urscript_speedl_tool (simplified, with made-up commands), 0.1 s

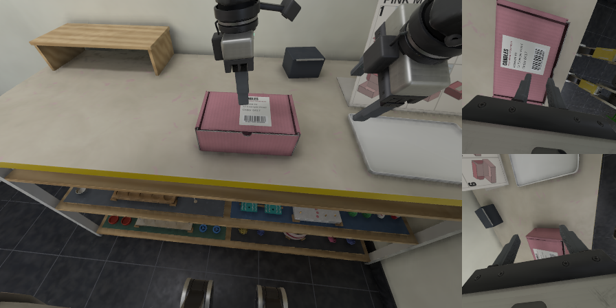R 235 189 304, 4 87 50, -7 50 -86, 80. L 27 221 353, 12 99 -1, -7 0 -100, 31. Base. Head 5 50. Camera 373, 0 77 64, 100 0 0

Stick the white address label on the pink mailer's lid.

right: speedl(in_tool([0.000, 0.000, 0.000, 0.00, 0.00, 0.00]), a=5)
right: rq_move(70)
left: speedl(in_tool([-0.114, 0.011, -0.078, 0.02, 0.18, 0.00]), a=5)
left: rq_move(146)
set_base([0.000, 0.000, 0.00])
set_head([0.00, 0.00])
